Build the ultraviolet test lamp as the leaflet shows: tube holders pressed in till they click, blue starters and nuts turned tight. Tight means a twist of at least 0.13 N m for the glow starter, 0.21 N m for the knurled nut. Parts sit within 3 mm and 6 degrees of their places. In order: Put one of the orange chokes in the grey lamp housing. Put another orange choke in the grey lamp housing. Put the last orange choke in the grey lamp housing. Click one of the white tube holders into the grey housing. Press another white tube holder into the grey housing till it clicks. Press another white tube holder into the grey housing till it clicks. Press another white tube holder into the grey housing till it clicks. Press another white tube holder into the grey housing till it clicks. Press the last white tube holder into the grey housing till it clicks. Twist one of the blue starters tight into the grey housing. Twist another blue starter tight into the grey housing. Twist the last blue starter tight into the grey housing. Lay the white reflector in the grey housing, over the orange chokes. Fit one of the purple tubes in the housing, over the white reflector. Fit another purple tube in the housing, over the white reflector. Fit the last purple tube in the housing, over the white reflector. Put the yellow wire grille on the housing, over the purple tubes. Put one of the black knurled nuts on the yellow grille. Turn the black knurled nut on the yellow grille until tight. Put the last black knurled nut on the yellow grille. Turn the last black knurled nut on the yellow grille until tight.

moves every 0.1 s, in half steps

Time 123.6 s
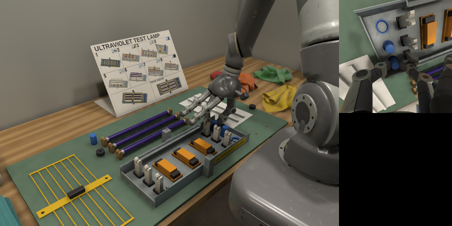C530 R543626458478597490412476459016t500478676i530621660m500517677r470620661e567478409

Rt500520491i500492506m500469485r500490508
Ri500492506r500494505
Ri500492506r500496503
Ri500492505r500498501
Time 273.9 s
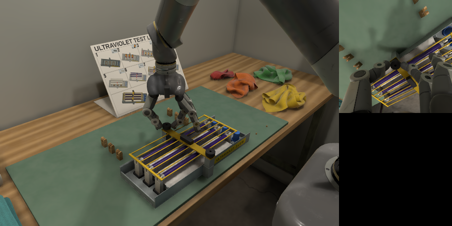C530 R500612431502600500600498506027t500473676i530595676m500524678r470595676e524487353

R502498501500452500500t500498500
R502500501500424500500i500510495m500503500r500510495
R500500500500404500500i500517491r500517491
R500498500500398500500t500499500i500521487r500517490
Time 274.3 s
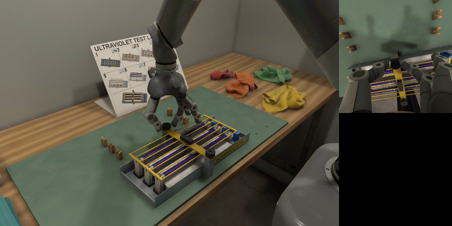C530 R500612431502600501588498548032t500471676i530600674m500526678r470600674e529483358

R499498502500396500500i500518487r500516489
R499498502500396500500r500514490
R500500500500396500500i500508493r500511492
R500500500499396502500r500506495
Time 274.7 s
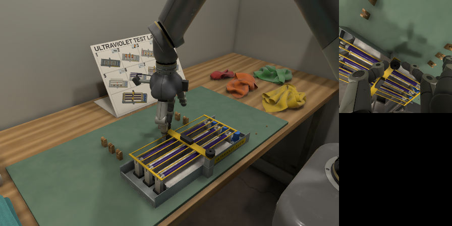C530 R499612431501600503515497599034t500470676i530621660m500527678r470623659e537480364

R500500500499396502500
R500500500500396500500i500502499r500502498
R500500500500398500500
R500498500500398500500
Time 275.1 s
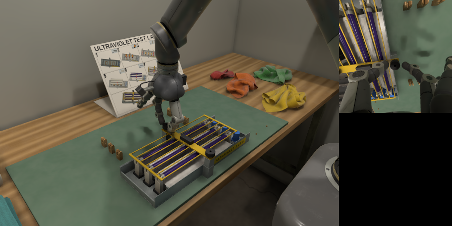C530 R499612431498600502439497579034t500470676i530625657m500527678r470622659e544477370

R502498501500396500500
R501500498500396500500
R500500500500398500500
R500500500500398500500
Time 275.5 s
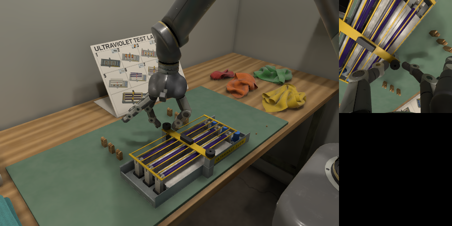C530 R499612431497600501401497510034t500470676i530625657m500527678r470623659e550477375

R500500500498396499500
R500500500498396499500e515504522
R500500500500398500500
R501500498500396500500
